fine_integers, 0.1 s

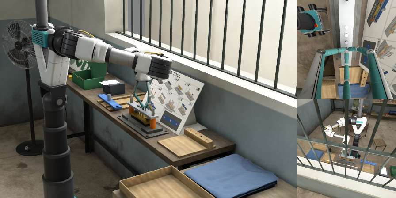R 441 -192 129, 4 -4 -100, 78 -62 6, 8, tips 0 -10 199, 10 5 199, -9 6 199. Base. Camera -883 -1799 916, 60 72 -34, 77 -64 1
44145,-19237,12936,27737,13474,313,797,0,-965,19918,954,550,19873,-889,558,19899,0,0,0

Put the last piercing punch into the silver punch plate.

44177,-19286,12218,27731,13469,329,0,0,-140,19626,48,-30,19509,205,-117,19434,2,4,-2
